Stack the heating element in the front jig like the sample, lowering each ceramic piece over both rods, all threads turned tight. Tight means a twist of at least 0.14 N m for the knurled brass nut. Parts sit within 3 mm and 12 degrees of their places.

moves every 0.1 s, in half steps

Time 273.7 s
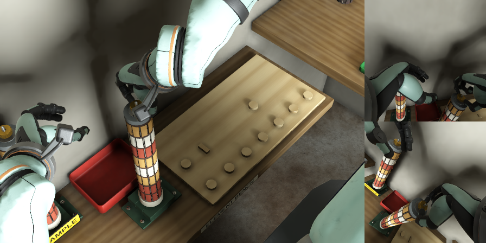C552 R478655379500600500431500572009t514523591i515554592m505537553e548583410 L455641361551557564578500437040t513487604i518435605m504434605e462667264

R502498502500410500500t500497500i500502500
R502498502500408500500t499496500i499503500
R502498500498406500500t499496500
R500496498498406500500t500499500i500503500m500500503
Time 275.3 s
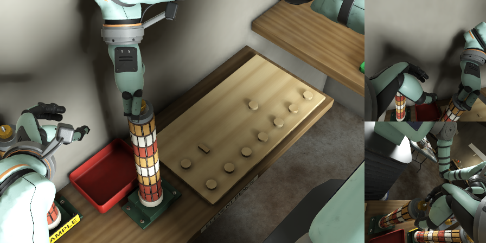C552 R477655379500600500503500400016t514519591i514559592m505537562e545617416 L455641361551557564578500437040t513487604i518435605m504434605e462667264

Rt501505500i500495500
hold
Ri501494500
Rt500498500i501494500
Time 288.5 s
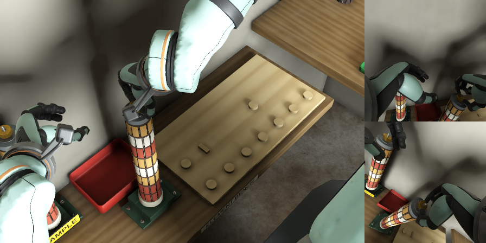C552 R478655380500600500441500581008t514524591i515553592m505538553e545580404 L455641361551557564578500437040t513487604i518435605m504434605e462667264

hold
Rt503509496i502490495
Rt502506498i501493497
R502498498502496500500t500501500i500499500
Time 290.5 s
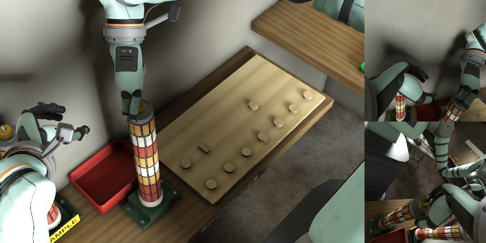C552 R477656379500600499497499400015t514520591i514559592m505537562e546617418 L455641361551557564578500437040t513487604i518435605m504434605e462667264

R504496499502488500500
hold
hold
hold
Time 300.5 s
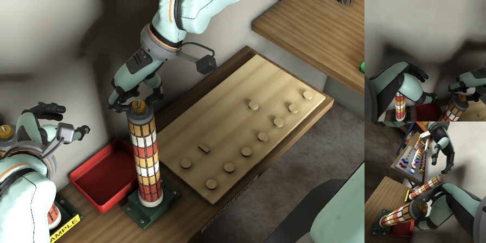C552 R477656379501600501411501455016t514519591i514559592m506537556e560605428 L455641361551557564578500437040t513487604i518435605m504434605e462667264

R502498498498408502500m500500505
R502498498500406500500m500501504
R502498498500406500500
R502496496500406500500
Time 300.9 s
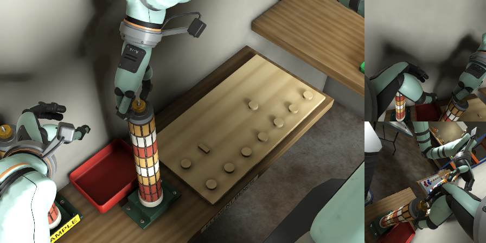C552 R477656379500600500453501412015t514520591i514559591m506537561e552617424 L455641362551557564578500437040t513487604i518435605m504434605e462667264

R502496496500414500500
R502496496500446500500
hold
hold
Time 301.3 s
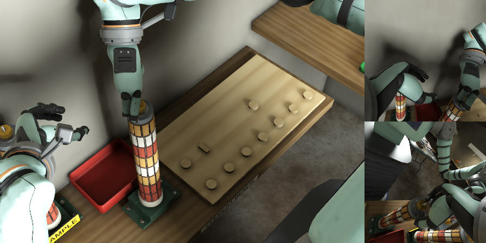C552 R477655379500600499503499400016t514520591i514559591m506537562e544618416 L455641361551557564578500437040t513487604i518435605m504434605e462667264

hold
hold
hold
R504498501
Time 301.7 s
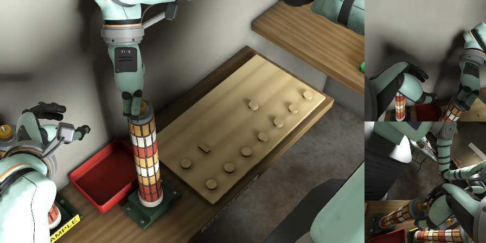C552 R477655379500600500502500400016t514520591i514559591m506537562e544618416 L455641361551557564578500437040t513487604i518435605m504434605e462667264

hold
hold
Rt500503500i500497500
R504498501t500505500i500495500
hold
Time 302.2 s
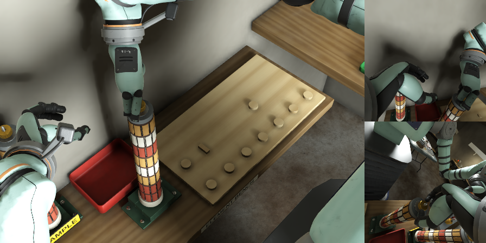C552 R477656379500600500502500400012t514522591i514557591m506537562e544618416 L455641361551557564578500437040t513487604i518435605m504434605e462667264

Ri500495500
Rt500498500i501495500
Rt500499499i500498499
Rt500504497i501495497m500500498
Rt501511495i502492495m500500497
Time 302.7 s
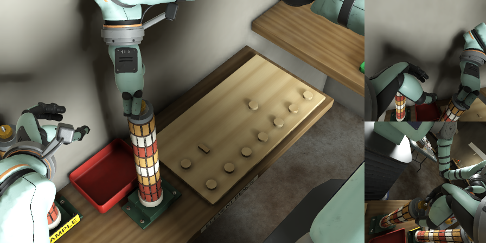C552 R477656379500600500502500400009t514523590i515553591m506537561e544618416 L455641361551557564578500437040t513487604i518435605m504434605e462667264

R504496501500506502500t501512495i502490495
R504496501500540500500i502489495m500500497
R504496502500576500500t501512496
R504496502500590502500m500500497e558482550
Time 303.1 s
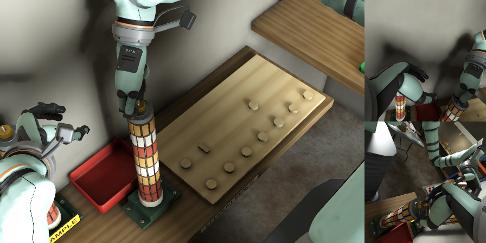C552 R477656379500600500464501407008t513524590i515553591m506537558e550618422 L455641361551557564578500437040t513487604i518435605m504434605e462667264

R504498502500594502500t503512495i502488494
R504498502500594500500
R504498501500594500500m500500498
R504498501500594502500
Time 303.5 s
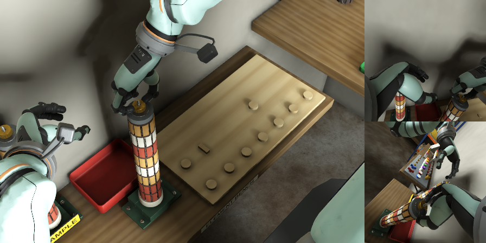C552 R477656380501600501416501446008t513524590i516553591m506537556e560607428 L455641361551557564578500437040t513487604i518435605m504434605e462667264

R504498501500594502500
R504498501500594500500m500500498
R504498499500596500500
R502498498500596502500
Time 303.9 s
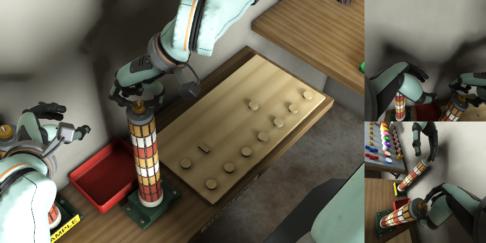C552 R478656380501600499403501524008t513524590i516553591m506537553e557593423 L455641361551557564578500437040t513487604i518435605m504434605e462667264

R502498498502596502500
R504498499502594500500
R504496499502588500500
R502496498502556500500
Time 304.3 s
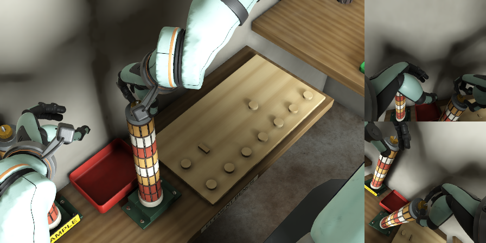C552 R478656380499600500437500578008t513524590i516553591m506537553e547582407 L455641361551557564578500437040t513487604i518435605m504434605e462667264

hold
hold
Rt505512494m500501500
hold
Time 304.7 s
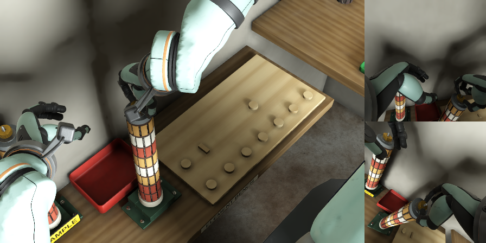C552 R478656380500600500440500580008t514524590i516553591m506538553e545581405 L455641362551557564578500437040t513487604i518435605m504434605e462667264

Rt503508497i501493497
R502498498500498500500t500501500i500499500m500499500
R502498500500480500500t499499500i500501500m500499500
R502498502500446498500t498498500i499502500
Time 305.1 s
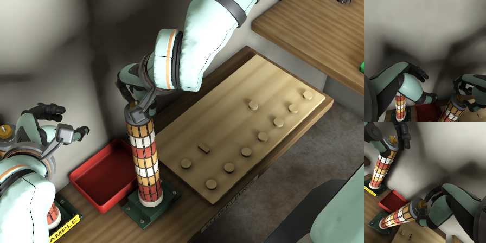C552 R478656379500600500430500572009t514524591i516554592m506537553e546582406 L455641361551557564578500437040t513487604i518435605m504434605e462667264

R502498502498418500500t499497500i500502499
R504498502498408500500t499497500i500502500
R502498502500408500500t499496500i500503500
R500498500500408502500
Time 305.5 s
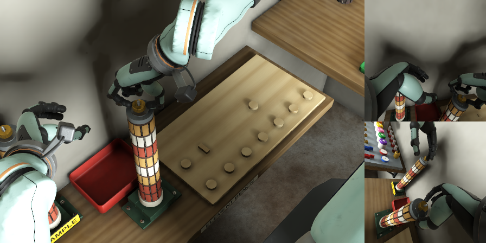C552 R478656380501600501401501511015t512519591i516557592m506537553e556593422 L455641362551557564578500437040t513487604i518435605m504434605e462667264

R500498498498406502500t501500500i499502500m500499504
R500496498498406500500m500500505
R500496500500408500500i499501500m500501506
R502498500500408502500i499501500m500500505
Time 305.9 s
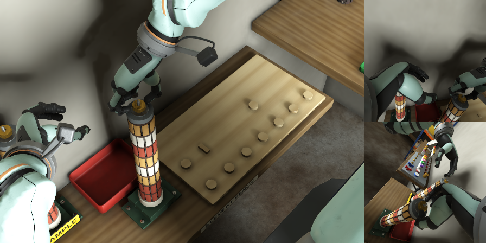C552 R477656380501600501417501444015t513520591i515558592m506537558e560605428 L455641361551557564578500437040t513487604i518435605m504434605e462667264

R502498498498406502500m500500504
R502496498498406500500
R502498496500406500500
R503498494500406500500m500500501
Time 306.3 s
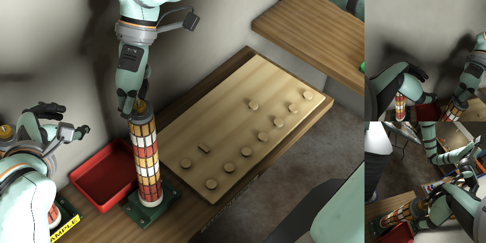C552 R477656380500600500475500403015t513520591i514559592m506537562e552616423 L455641362551557564578500437040t513487604i518435605m504434605e462667264

R502496496500422500500
R502496498502458502500
R504498499
hold
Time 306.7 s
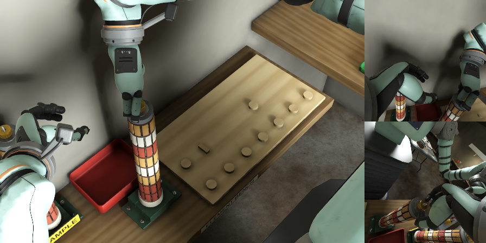C552 R477656379499600500503500400015t513520591i514559592m506537562e545617416 L455641361551557564578500437040t513487604i518435605m504434605e462667264

hold
R504496501
hold
hold
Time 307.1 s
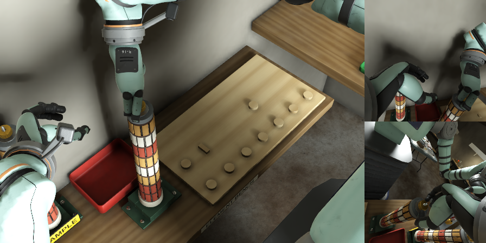C552 R477656379500600500503500400015t513520591i514559592m506537562e545617416 L455641361551557564578500437040t513487604i518435605m504434605e462667264

hold
hold
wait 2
R504498499
hold
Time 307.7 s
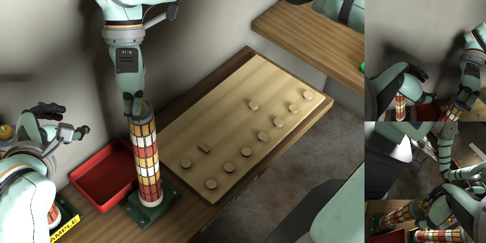C552 R477656379500600500503500400015t513520591i514559592m506537562e545617416 L455641361551557564578500437040t513487604i518435605m504434605e462667264

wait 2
R504496501t501505500i500495500
hold
Ri500495500
Rt500499500i500495500
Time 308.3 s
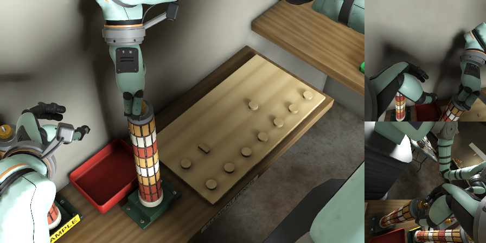C552 R477656379500600500503500400010t514524591i514555592m506537562e545617417 L455641361551557564578500437040t513487604i518435605m504434605e462667264

Rt500499499i500498499
Rt500505497i501494497m500500498
Rt501511495i502491494m500500497
Rt501511496i502490495
R504496501500524500500t501512495i502488494m500500497
R504496501500570500500m500500497
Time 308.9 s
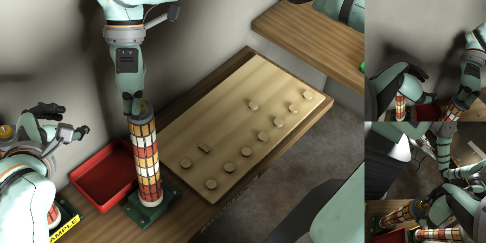C552 R477656379500600501495501400008t513524590i515553591m506537559e546617418 L455641361551557564578500437040t513487604i518435605m504434605e462667264

R506498503500598500500t502512495
R505498505500606500500m500500497
R504498502500608502500
R504498501500608502500
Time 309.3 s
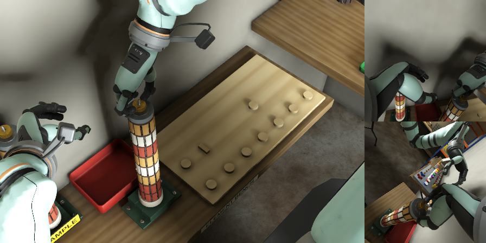C552 R477656380500600501426501433008t512524590i515553591m506537555e559610428 L455641361551557564578500437040t513487604i518435605m504434605e462667264

R504498501498608502500t504512495m500500498
R504498501498608502500
R504498501500608500500
R504498499500608500500m500501499
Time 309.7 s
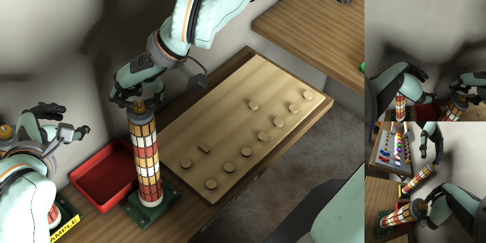C552 R478656380501600500400501508008t512524590i515553591m506537554e558594424 L455641361551557564578500437040t513487604i518435605m504434605e462667264

R504498499502610502500
R504498499502610500500
R504496499502584500500
R504496501504540501500
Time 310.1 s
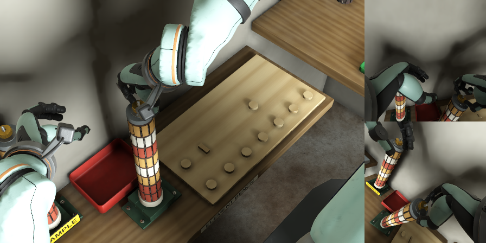C552 R478656379500600499433501574008t512524590i515553591m506538553e547583408 L455641361551557564578500437040t513487604i518435605m504434605e462667264

hold
hold
R504496501500502500500
hold
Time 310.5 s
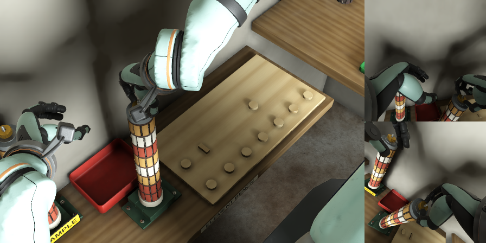C552 R478656380500600500436500577008t512524590i515553591m506538553e546582406 L455641362551557564578500437040t513487604i518435605m504434605e462667264

hold
hold
Rt505512494i502488494
R504496501500500500500t503508497i501492497
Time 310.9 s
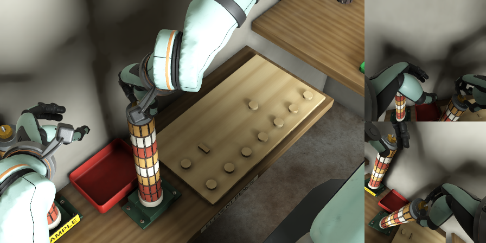C552 R478656380500600500436500577008t512524590i515553591m506538553e546582406 L455641361551557564578500437040t513487604i518435605m504434605e462667264

R502496500500496500500t501502499i501498499
R502496500500480500500t500499500i500501500
R502498498500442500500t500498500i500502500
R502498498498410500500t499497500i499502499
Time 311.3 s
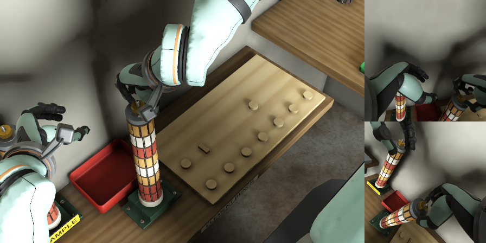C552 R478656379500600500421500562010t513523591i515554592m506538553e549585412 L455641361551557564578500437040t513487604i518435605m504434605e462667264

R504498502498396500500t499497500i500502500
R504498502500394500500t499496500i500503499
R502498500500394502500t500498500i500502500
R500498498498394502500i499502500m500499502
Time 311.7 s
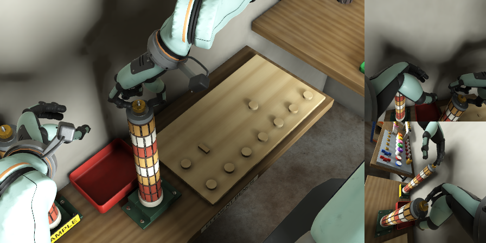C552 R478656380501600501401501486016t512519591i514557591m506538553e559598426 L455641362551557564578500437040t513487604i518435605m504434605e462667264

R500496498498394500500t501501500m500500505
R500496500498394500500t502501500i500501500m500500505
R502498498498392502500m500500505
R502498498500392502500m499500504
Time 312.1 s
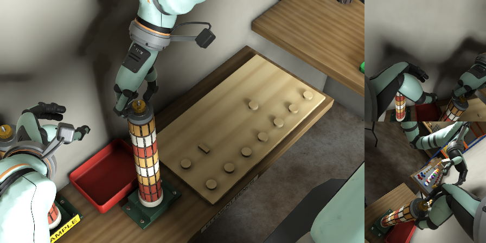C552 R478656380501600500442501419015t513520591i514558591m506537558e557613427 L455641361551557564578500437040t513487604i518435605m504434605e462667264

R502498496500394500500m499499504
R505498495500408500500
R504496497500448500500
R504496499502484500500
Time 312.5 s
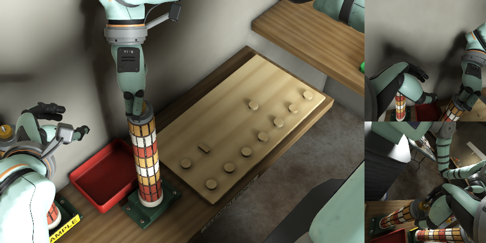C552 R478656379500600499501499400015t514520591i514559591m505536562e546617417 L455641361551557564578500437040t513487604i518435605m504434605e462667264

hold
hold
hold
hold
